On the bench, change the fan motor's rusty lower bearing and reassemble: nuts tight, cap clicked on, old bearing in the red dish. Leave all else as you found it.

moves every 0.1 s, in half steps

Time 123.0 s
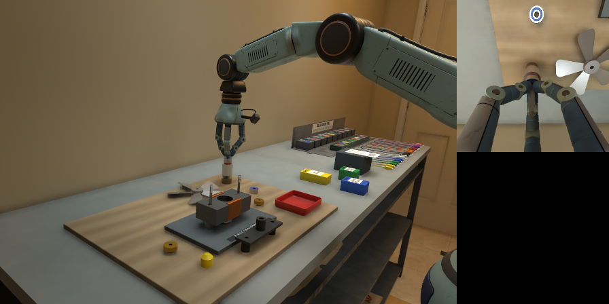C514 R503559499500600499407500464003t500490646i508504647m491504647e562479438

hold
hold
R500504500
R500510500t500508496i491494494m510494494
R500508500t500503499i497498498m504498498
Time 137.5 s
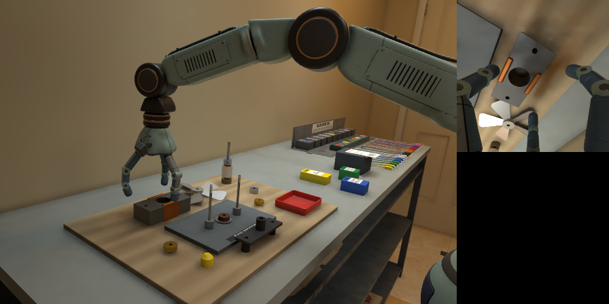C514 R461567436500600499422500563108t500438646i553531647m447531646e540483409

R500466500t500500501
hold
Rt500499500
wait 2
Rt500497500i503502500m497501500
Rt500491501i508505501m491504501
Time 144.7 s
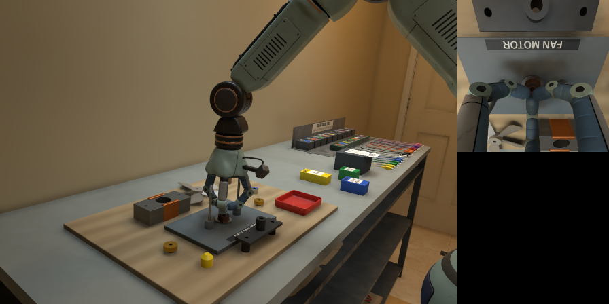C514 R503575424500600500407500464003t500487630i508504629m493503630e561452403

Rt500502503m501501504
Rt500502503i499500503m501500503
Rt500504501i497498501m503498501
Rt500492500i509505500m490506500
Rt500485501i514508500m485509500
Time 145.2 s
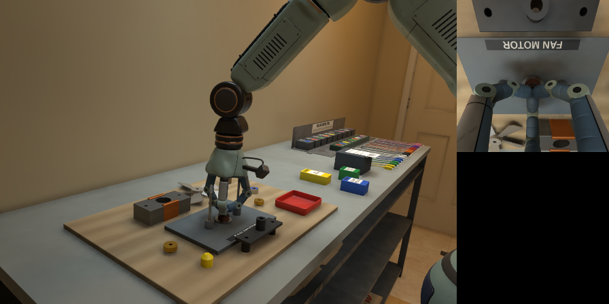C514 R503575424500600500407500464001t500490633i507504633m493503633e561452403

hold
Rt500492500
Rt500498499
hold
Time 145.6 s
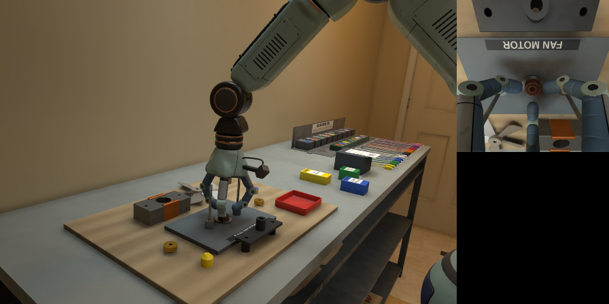C514 R503575424500600500407500464034t500475633i521512633m478512633e561452403

hold
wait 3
R499512502
R499522502t500507500i495498500m505497500
R499518502
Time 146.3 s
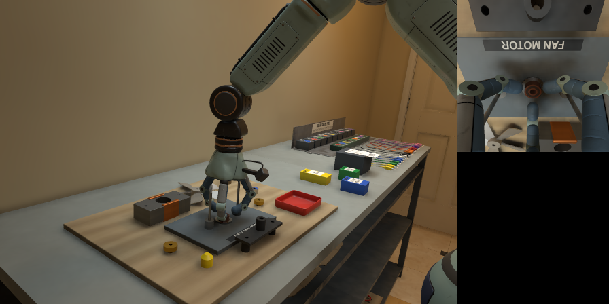C514 R503578424500600500407500464032t500476633i521512633m479512633e560453404

Ri495497500
Rt500504500i495497500m505497500
Ri496497500m505497500
Rt500498500i499499500m501500500
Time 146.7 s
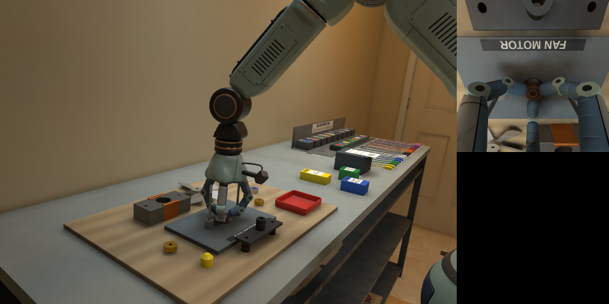C514 R503578424500600500407500464021t500482633i516509634m484509634e560453404

Rt500500498i497498497m503498497
Rt500502498i495497496m505497496
hold
R500496500i495497497m505497497
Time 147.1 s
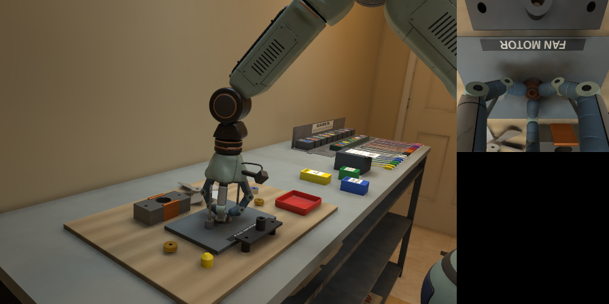C514 R503578424500600500407500464020t500481632i515508632m484509632e560453404

R500492500t500504498i494497497m506497497
R500486500i493497496
R500484500t500505497m507496496
R500490500i492496496
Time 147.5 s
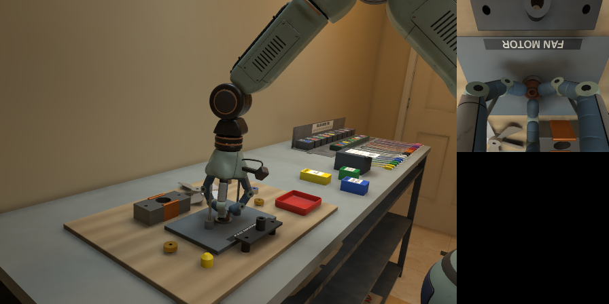C514 R503576424500600500407500464019t500481632i515508632m485509632e561452404

hold
hold
R500470500
R504436502
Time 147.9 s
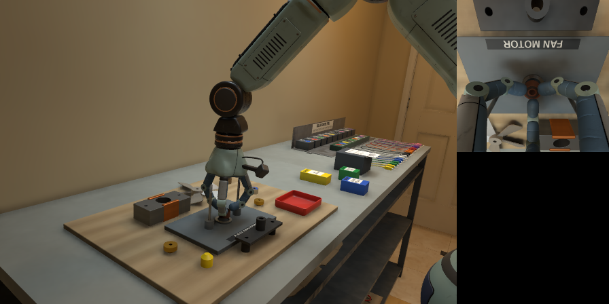C514 R502573424500600500407500464019t500481633i515508633m485509633e562451403

R509408505
R515396510
R522392514501500498500
R530394520
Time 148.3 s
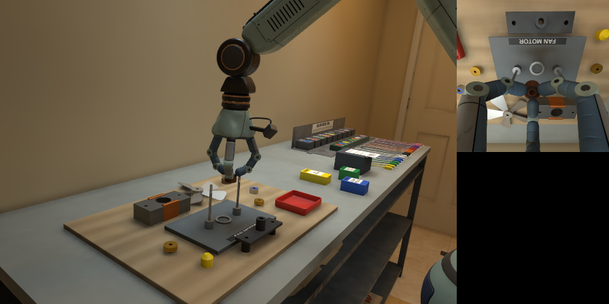C514 R506552426500600500407500464019t500481633i515508633m485509633e573441400

R541400525
R551406532
R562418538t500506497i492497495m506495496
R571432545
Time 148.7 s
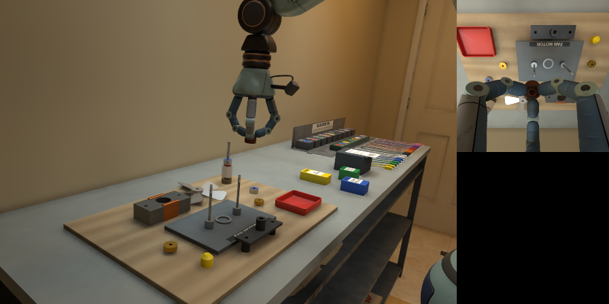C514 R514534432500600500407500463019t500481633i515508633m485509633e587434397

R582450550
R589472554
R592500558
R588526556
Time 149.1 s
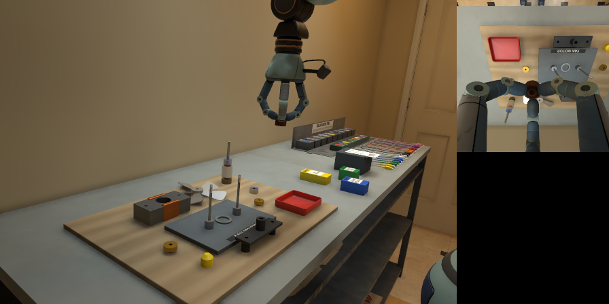C514 R535525445500600500407500463019t500482633i515508633m485509633e598430395

R579554551
R568574543
R553590533
R541602525
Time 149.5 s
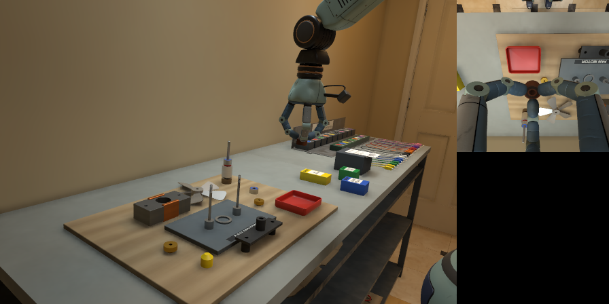C514 R549540455500600500407500464019t500482633i515508633m485509633e598431400

R528606516
R517606511
R509588505
R505568503
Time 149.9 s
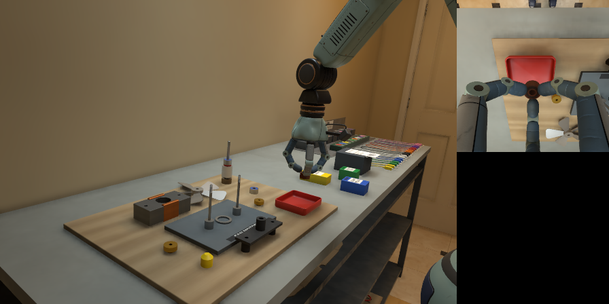C514 R554562457500600500407500464019t500482633i515508633m485509633e591436410

R502536501
hold
R500498500500498500500
hold
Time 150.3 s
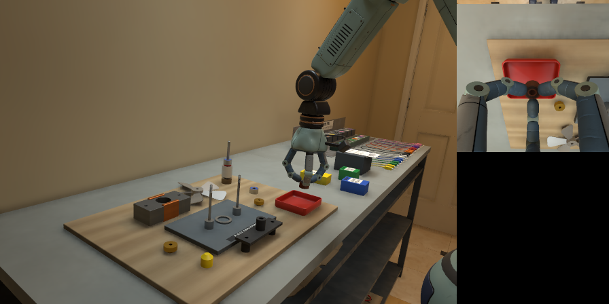C514 R554567457500600500407500463019t500482633i515508633m485509633e589438412

R500500500500500500500
R500504500t500506496i492497494m505494496
R498524504
R497544505
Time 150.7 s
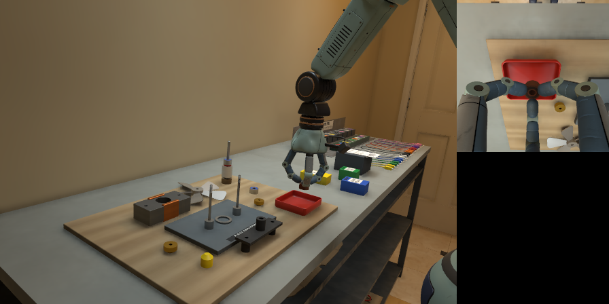C514 R554567458500600500407500463019t500482633i515508633m484508633e588439414

R497550505499500502500
R499546502
R500534500
R501524498t500504497i494497497m506497497
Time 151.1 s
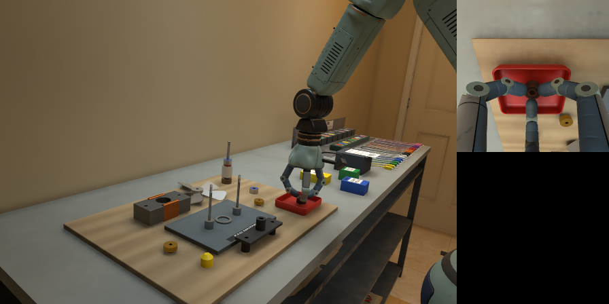C514 R554578458500600500407500463019t500482632i515508632m484507633e584444419

R500512500t500501499i498499499m502499499
R500504500t500499500i501501500m499501500
Rt500496500i503502500m497502500
Rt500495500i505503500m495503500
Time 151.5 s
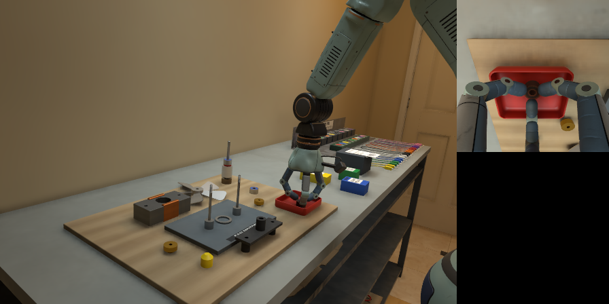C514 R554580458500600500407500463021t500481632i515509633m483508633e583445420

hold
Rm498502500
hold
hold
hold
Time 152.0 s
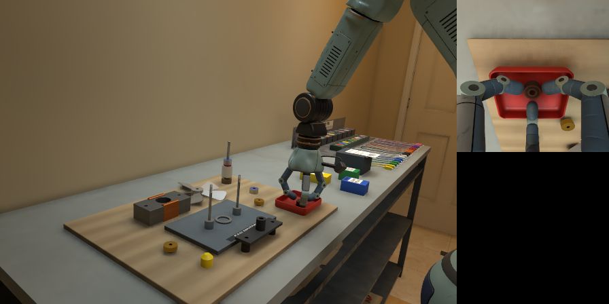C514 R554580458500600500407500463030t500477632i520511633m480511633e583445420

R500478500
R497458501t500498501i502501500m499502500
R486458511
R467470526t500498500
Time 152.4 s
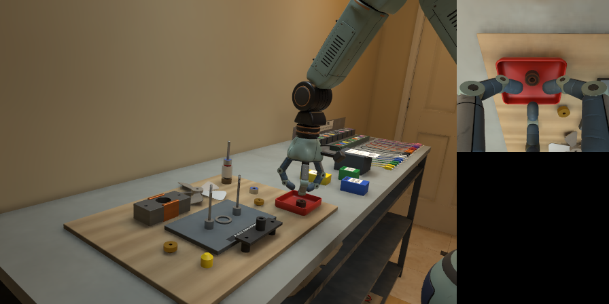C514 R551573460499600500407500463033t500475633i521512633m479512633e585442417

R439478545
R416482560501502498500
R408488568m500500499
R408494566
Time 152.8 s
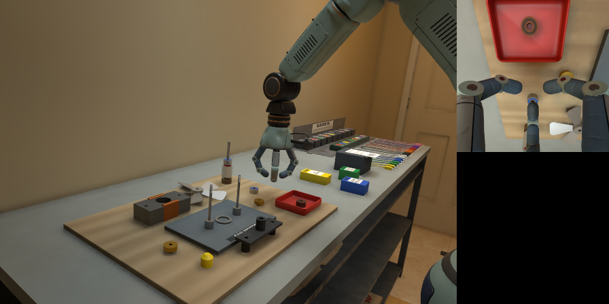C514 R533569473501600500407501464034t500475632i522512633m479512633e578449422

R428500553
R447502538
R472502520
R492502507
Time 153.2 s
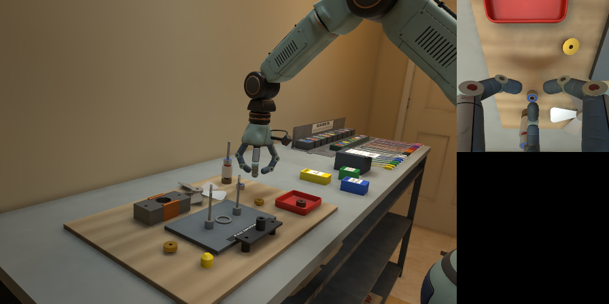C514 R524570479501600500407501464034t500474632i522512633m479512632e572457427

hold
hold
R488496510499480502500
R477494520499456502500
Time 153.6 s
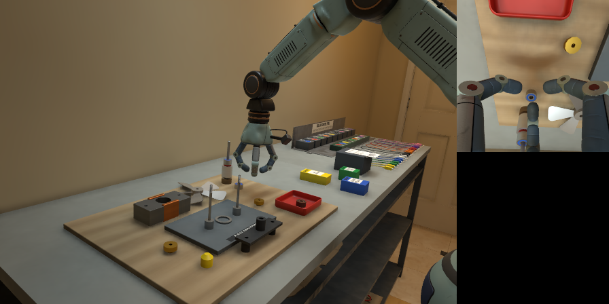C514 R523569480500600500409500459034t500474632i522512633m479512632e572457428

R467498530500436500500
R460502534500424500500
R464506531500432500500
R472508524500446500500
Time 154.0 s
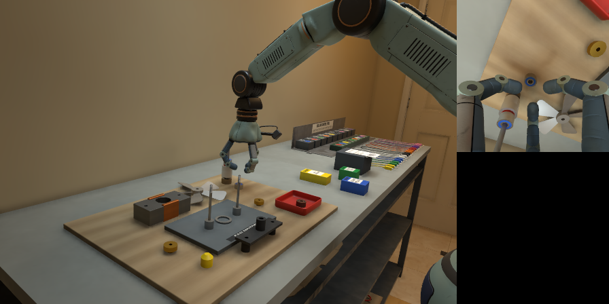C514 R515569487500600500440500420034t500474632i522512633m479512632e568465432

R485506512500470500500
hold
hold
hold
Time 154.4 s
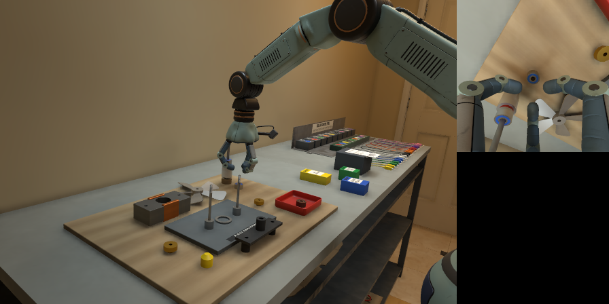C514 R513570488500600500451500413034t500474632i522512633m479512632e566467433

R500520500
R500538500502498501500
R498544499
R498536499
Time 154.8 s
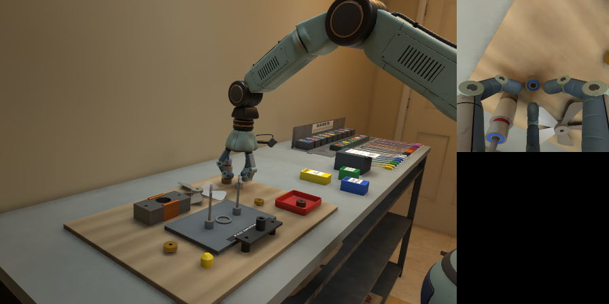C514 R513576488500600500452500412034t500474632i522512633m479512632e565470434

R501530498
R500522500
R500512500
hold
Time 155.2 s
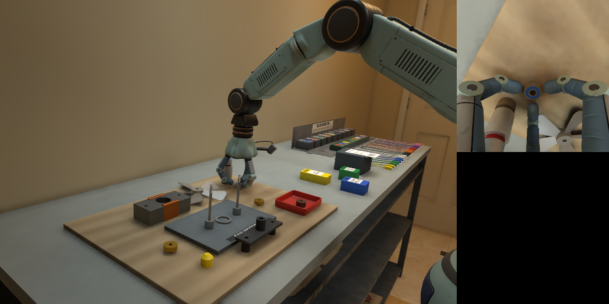C514 R513581488500600500452500412034t500474632i522512633m479512632e564472435

hold
Rt500505500i495497500m504498500
hold
Rt500505500m504498500
Rt500503500i495497499m504497500
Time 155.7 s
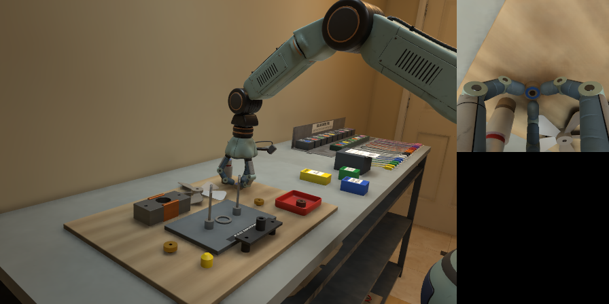C514 R513581488500600500452500412025t500479632i517510633m482511632e564472435

Rt500503500i495497499m504497500
Rt500503500i496497500m504497500
Rt500504500i500500501m500500501
Rt500501499i498499498m503499498
